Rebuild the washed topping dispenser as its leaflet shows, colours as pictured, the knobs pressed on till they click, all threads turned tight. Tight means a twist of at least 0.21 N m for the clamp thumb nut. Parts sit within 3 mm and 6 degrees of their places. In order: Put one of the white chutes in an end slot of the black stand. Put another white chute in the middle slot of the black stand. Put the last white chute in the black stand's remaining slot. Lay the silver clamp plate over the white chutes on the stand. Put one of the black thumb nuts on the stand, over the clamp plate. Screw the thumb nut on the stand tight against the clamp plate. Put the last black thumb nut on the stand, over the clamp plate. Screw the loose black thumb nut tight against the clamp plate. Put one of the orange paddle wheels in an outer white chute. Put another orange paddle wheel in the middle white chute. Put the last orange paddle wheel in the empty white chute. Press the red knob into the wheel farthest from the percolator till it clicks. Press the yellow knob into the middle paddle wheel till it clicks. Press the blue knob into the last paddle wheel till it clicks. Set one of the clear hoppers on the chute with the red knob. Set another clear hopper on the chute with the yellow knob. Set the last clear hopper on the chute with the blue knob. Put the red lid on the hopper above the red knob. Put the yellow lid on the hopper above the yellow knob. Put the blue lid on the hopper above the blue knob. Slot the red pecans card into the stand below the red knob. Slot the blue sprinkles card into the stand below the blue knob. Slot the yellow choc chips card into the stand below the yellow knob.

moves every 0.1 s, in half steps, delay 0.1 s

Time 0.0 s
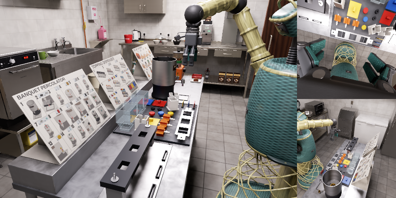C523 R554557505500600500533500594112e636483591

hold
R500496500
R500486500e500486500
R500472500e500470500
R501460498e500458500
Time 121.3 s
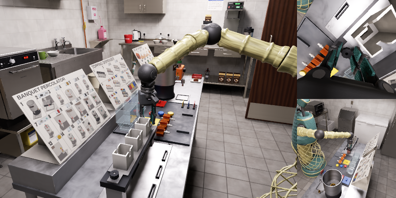C523 R500618467501600500408501460035e588526542

R502500501500394500500e501526513
R501498498500396500500
R501502498500398500500e498524508
R501500498498398499500
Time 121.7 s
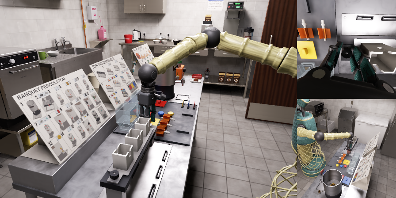C523 R500618467500600500463501407035e588530544

R500500500498406499500e500520508
R500498500500424500500
R500502500500448500500
R501500498500474500500
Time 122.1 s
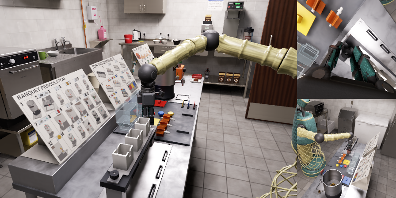C523 R500618467501600500519500402035e588533545

hold
R500498500
R500498500500500500481
hold
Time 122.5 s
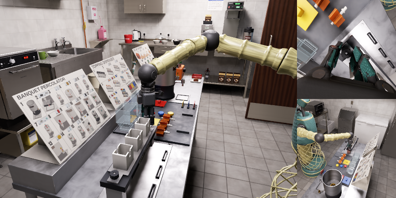C523 R500618467501600500523500403035e588533545

hold
hold
R501500498500510500500e501504502
R501500498500530500500e501504502
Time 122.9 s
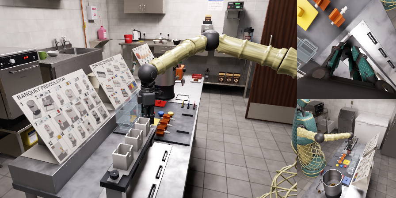C523 R500618468501600500520500402025e588533545

R501500498500554500500
R501500498500578500500e501486496
R501500498502594501500
R501500498502602501500e500480492
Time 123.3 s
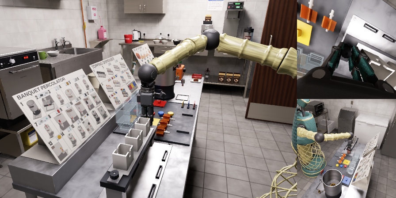C523 R500618467501600500467500406025e588531544

R501500498500602500500
R500500500501604498500e501478490
R501500498502606499500e499478487
R501500498502608499500
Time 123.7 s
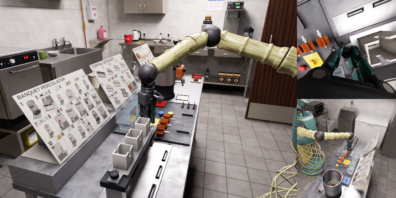C523 R500618467500600500410500456025e588526542

R502500499502608499500e499478487
R502498499501606498500
R502498501501606498500e498474483
R502498499501608498500
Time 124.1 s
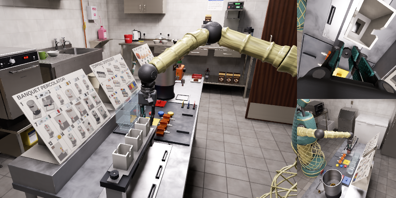C523 R500618467500600500406500533025e588521539

R502498499501608498500e499472481
R502498499501608498500
R502498499501608498500e499472479
R502498499501606498500
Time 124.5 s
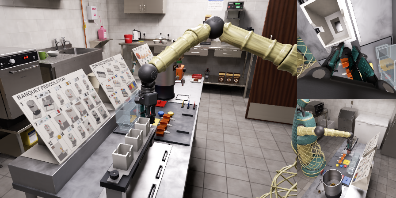C523 R500618468500600500459500591025e588514535

R502498499501606498500e499470475
R502498499501608498500
R503498497501608498500e500466469
R503498497501606498500
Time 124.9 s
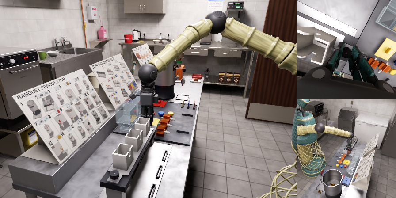C523 R500619468500600500537500593025e588507529

R503498497501608498500e500466463
R503498497501608498500
R503498497501608498500e501464459
R503498497502606499500
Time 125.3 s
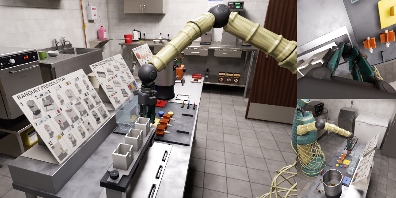C523 R500619468500600500593500538025e589499521

R501498496502600499500e501466452
R501498496501584498500
R501498496501558498500
R501498496500530500500
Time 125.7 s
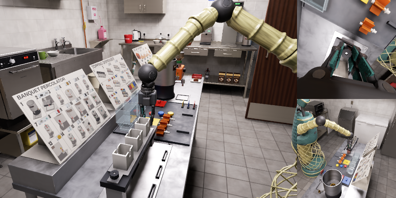C523 R500619468500600500597500478025e589493512

R501498496500510500500
hold
hold
R501498496500498500510
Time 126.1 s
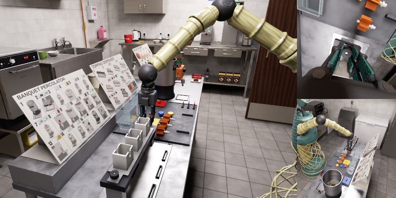C523 R500619468500600500596500473025e589493511

hold
hold
hold
R500500500500494500500
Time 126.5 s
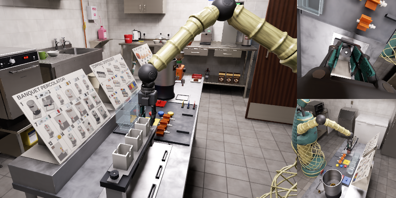C523 R500618467500600500596500473035e589492511

R500500500500476500500e499512518
R500498500500452500500
R500500500500424500500e499528541
R500500500500402500500
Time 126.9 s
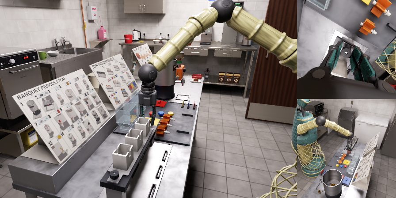C523 R500618467500600500600500508035e589496517

R502500501498394499500e499538548
R500498500498394499500e499540548
R500500500500394500500
R500500500500394500500e498536537
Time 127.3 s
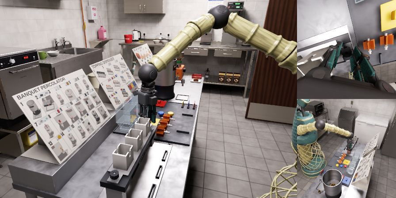C523 R500618468501600500565500576035e589504526

R501500498500392500500
R500500500500392500500e499538533
R501500498500394500500
R500500500500394500500e500536529
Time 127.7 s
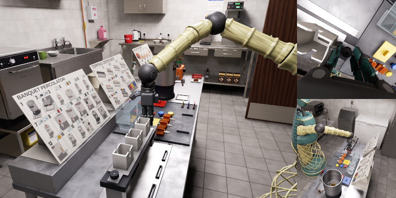C523 R500618468501600500490500599035e588512533

R501500498498392499500
R500502500498392499500e500534523
R500500500500394500500
R500500500500394500500e499530518
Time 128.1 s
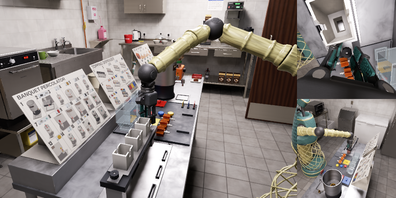C523 R500618468501600500421501562035e588518538

R501500498500392500500
R502502501500392500500e501530519
R500500500500394500500
R500500500498394499500e500528515
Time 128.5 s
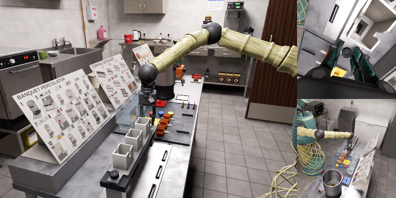C523 R500618468501600501401501486035e588524541

R501498498498394499500
R500502500499394502500e501524513
R500498500499396502500
R502500501500396500500e499524510
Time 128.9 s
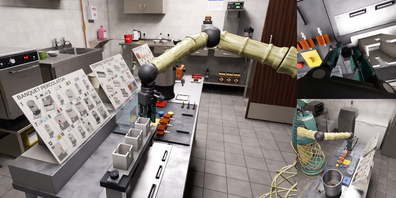C523 R500618468500600500440501420035e588529544

R501500498500398500500
R501502498500400500500e498520506
R500500500500416500500
R500500500498438499500
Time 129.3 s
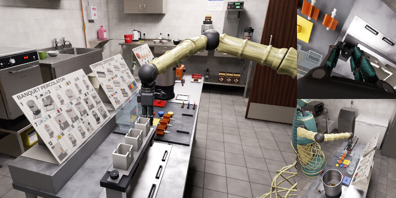C523 R500619467500600501507501400035e588533545

R500498500498466499500e498510501
R501498498500488500500
hold
R500500500500500500481
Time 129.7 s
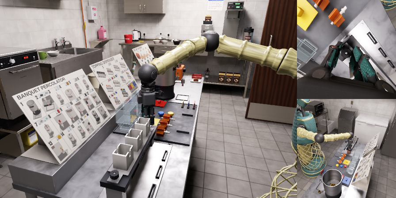C523 R500618467501600500523500403035e588534545

hold
hold
hold
R501500498500502500500
R501500498500520500500
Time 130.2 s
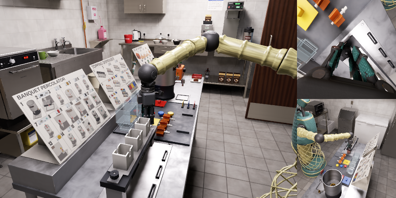C523 R500618468501600500523500403027e588534545

R501500498500544500500e501494498
R501500498500570500500
R501500498500590500500e500484494
R501500498500600500500e500484494
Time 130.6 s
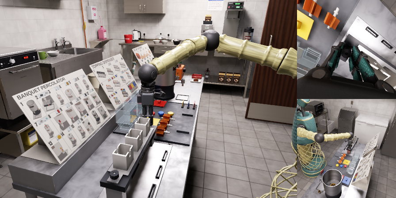C523 R500618468500600500492500400027e588532545

R501500498501602498500
R500500500501604498500e499480489
R500500500502606499500e500482492
R500500500502606499500
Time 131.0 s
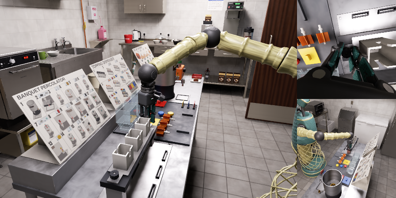C523 R500618467500600500420500441027e588528543

R500500500502608499500e500474485
R501500498502608499500
R502498501501608498500e500476485
R502498499501606498500
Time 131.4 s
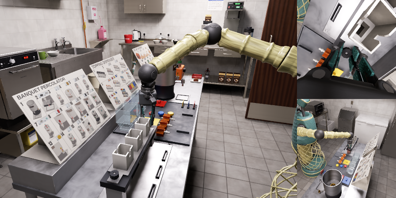C523 R500618467500600500400500507027e588523541

R502498499501606498500e498474483
R502498499501606498500
R502498499501608498500e499470479
R502498499501608498500e499474479
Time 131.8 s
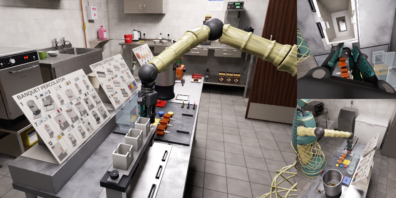C523 R500618468500600500443500582027e588515536

R502498499501606498500
R502498499501606498500e499468473
R502498499501608498500
R503498497501608498500e500466469
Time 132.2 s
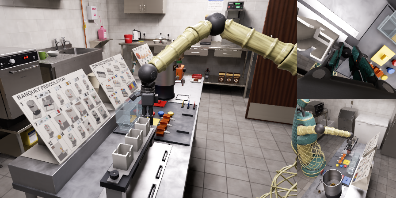C523 R500618468500600500519500598027e588508530

R503498497501608498500
R503498497501608498500e500466463
R503498497501608498500
R503498497501606498500e501464457
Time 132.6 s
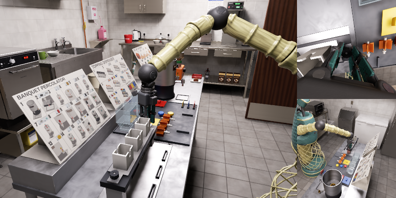C523 R500619468500600500578500562027e589503525

R503498497501606498500
R501498496501590498500e499472458
R501498496501570498500
R501498496501542498500
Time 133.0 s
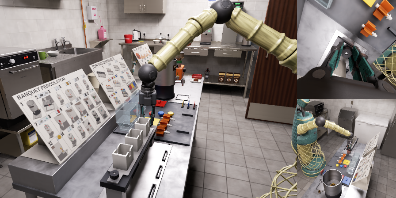C523 R500619468500600500599500486027e589494514

hold
hold
R501498496500500500510
R501498496500500500508
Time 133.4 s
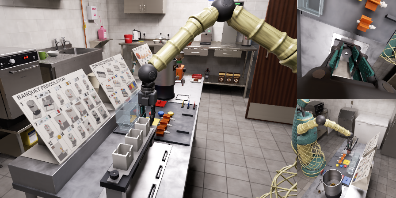C523 R500619468500600500596500473027e589493513

hold
R501498498
hold
R500500500500484500500
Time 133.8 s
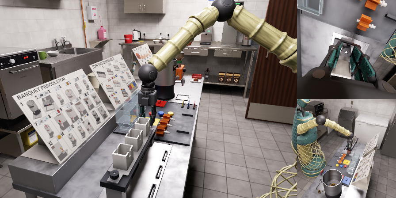C523 R500618467500600500596500473035e589493512

R500500500500460500500e498518524
R500500500500432500500
R500500500500410500500e498534545
R500500500500396500500
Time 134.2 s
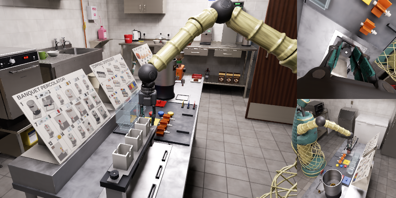C523 R500618467500600500600500510035e589498519

R500500500500392500500e498540545
R501500498498394499500
R500500500498394499500e498540539
R500500500500392500500
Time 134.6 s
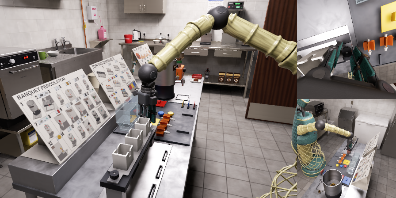C523 R500618467500600500570500571035e589504526

R502500501500392500500e499536533
R501500498500394500500
R500500500500394500500e500536529
R501500498500392500500
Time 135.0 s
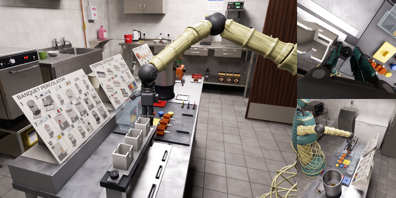C523 R500618468501600500488500599035e588514534

R500500500500392500500e500534523
R500500500500394500500
R500500500498394499500e499530518
R500500500498394499500e499530518
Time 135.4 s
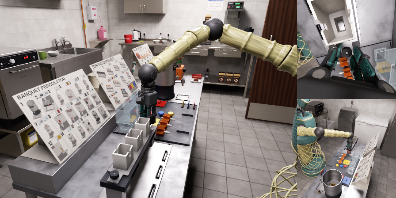C523 R500618467501600500420500560035e588520539

R500500500500392500500e501530519
R501500498500392500500
R501500498500392500500e501524513
R501500498500394500500
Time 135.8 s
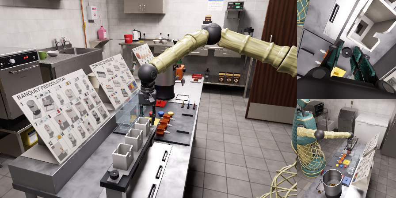C523 R500618467501600500401501485035e588526542

R502502501498392499500e501526513
R500498500498394501500
R500500500499396502500e501526513
R501498498500398500500
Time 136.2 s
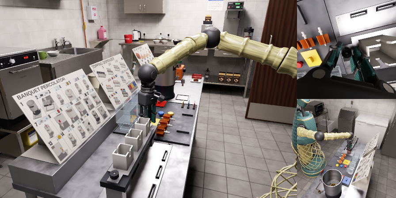C523 R500618468500600500442500419035e588531544

R501502498500398500500e498520506
R500500500500410500500
R502502501500428500500e500514506
R500498500500454500500
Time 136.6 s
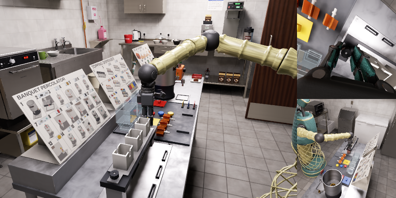C523 R500618467501600501508500400035e588534545

R500500500500480500500
hold
hold
R500500500500500500481
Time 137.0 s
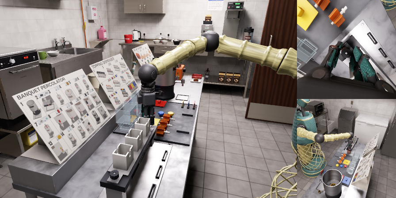C523 R500618467500600500523500403035e588534545

hold
hold
hold
hold
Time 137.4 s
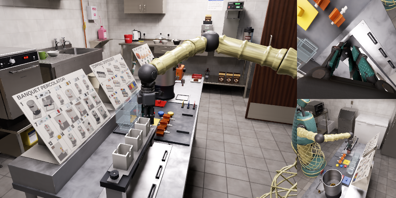C523 R500618467500600500523500403025e588534545

hold
R501498498500512500500
R501498498500534500500
R501498498500560500500e501494498
R501498498500584500500
